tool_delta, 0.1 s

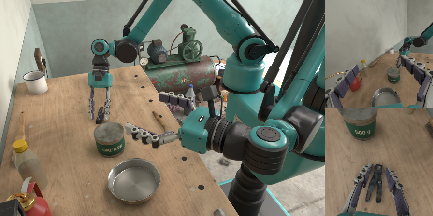R -242 592 765, -5 84 -55, -100 0 9, 42. L -37 328 439, -85 7 53, 53 -5 85, 116. Camera 619, 0 59 81, 100 -1 0

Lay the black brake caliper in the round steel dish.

R498500503 L500500500500500500500
